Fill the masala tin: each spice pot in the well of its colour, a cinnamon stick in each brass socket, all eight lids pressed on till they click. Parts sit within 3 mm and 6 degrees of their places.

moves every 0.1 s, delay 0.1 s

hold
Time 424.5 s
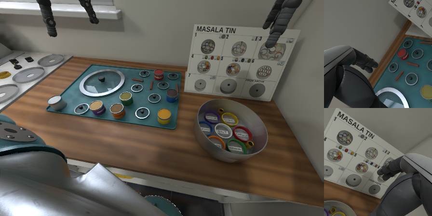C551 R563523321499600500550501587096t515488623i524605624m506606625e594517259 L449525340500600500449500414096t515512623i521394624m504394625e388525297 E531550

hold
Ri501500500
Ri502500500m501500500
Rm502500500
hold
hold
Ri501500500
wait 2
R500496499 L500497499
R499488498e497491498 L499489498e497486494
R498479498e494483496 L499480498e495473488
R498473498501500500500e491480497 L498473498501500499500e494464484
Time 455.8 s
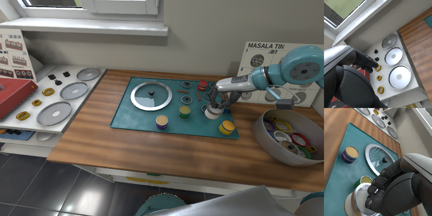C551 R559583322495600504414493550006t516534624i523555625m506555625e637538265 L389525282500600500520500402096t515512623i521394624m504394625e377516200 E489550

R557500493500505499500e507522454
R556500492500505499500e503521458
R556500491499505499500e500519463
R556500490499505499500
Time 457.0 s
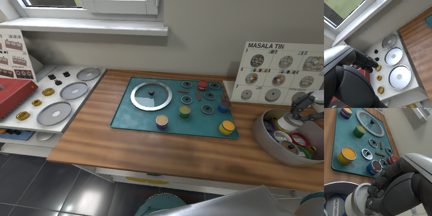C551 R627584310496600505425493566006t515534624i523554625m506555625e637555227 L389525282500600500520500402096t515512623i521394624m504394625e377516200 E489550

R528507494
R515505497
hold
hold
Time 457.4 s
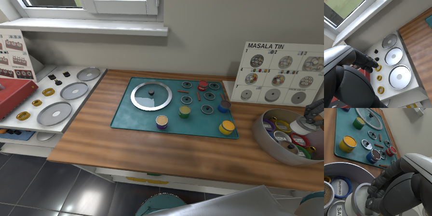C551 R637586308496600505426493567006t515534624i523554625m506555625e637556227 L389525282500600500520500402096t515512623i521394624m504394625e377516200 E489550

hold
hold
R500513500498500500500
R500527501497500499500
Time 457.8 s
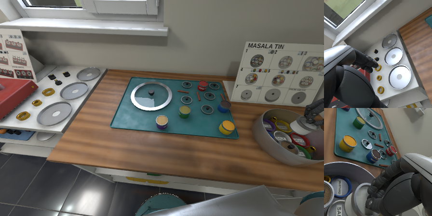C551 R637587308497600505426494567006t515534624i523554625m506555625e637555227 L389525282500600500520500402096t515512623i521394624m504394625e377516200 E489550

R500536501e498508499
R499536500499500500500
R500530500
R500521500
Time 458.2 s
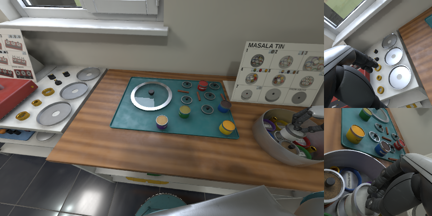C551 R637601308497600502426496568006t515534624i523554625m506555625e637557226 L389525282500600500520500402096t515512623i521394624m504394625e377516200 E489550

R500515500
R500512500
R500508500
hold
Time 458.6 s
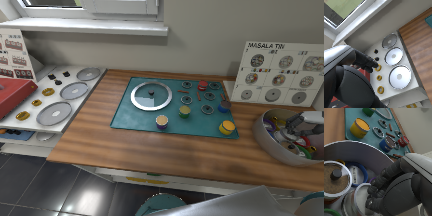C551 R637607308497600502426496568006t515534624i523554625m506555625e637558226 L389525282500600500520500402096t515512623i521394624m504394625e377516200 E489550

hold
hold
R500502500t500507498i500497499m500497499
Rt500501500i500500501m500500501
Rt500499500i500501500m500501500
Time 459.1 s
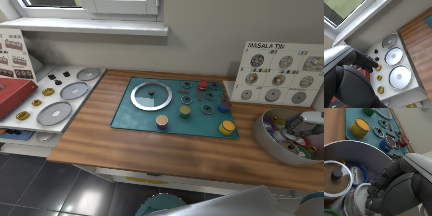C550 R637607308497600502427496568007t515533624i524554625m506555625e637558226 L389525282500600500520500402096t515512623i521394624m504394625e377516200 E489550

R500499500t500499500i500502500m500502500
R500488500t500498499i500503499m500503499
R499477501t500498500i500503500m500503500
R494473505t500494500i500509500m500509500
